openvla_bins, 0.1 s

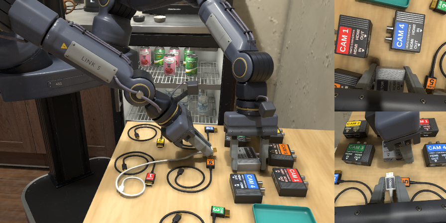R 95 88 753, 70 63 34, 3 46 -89, 19. L 189 122 719, 0 98 18, -100 1 -2, 54. Camera 1189, 0 -89 -45

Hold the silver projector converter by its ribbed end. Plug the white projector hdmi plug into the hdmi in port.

134 130 129 128 128 128 0 128 128 128 128 128 128 103
